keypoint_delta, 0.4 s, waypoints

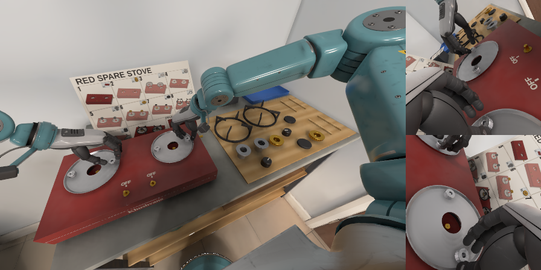R -55 349 335, 7 100 5, -91 5 41, 23, tips 14 28 124, 24 66 125, 6 66 125. L -287 349 241, 10 99 5, -80 11 -58, 23, tips 15 -28 125, 24 -66 125, 7 -66 126. Base. Head -23 46. Camera 1275, 0 72 70, 100 0 0

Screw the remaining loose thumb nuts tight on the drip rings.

R501499503503499518487501474t500500500i500500500m500500500 L500500497513499485485499520t500500500i500500500m500500500 B500500500 E501500
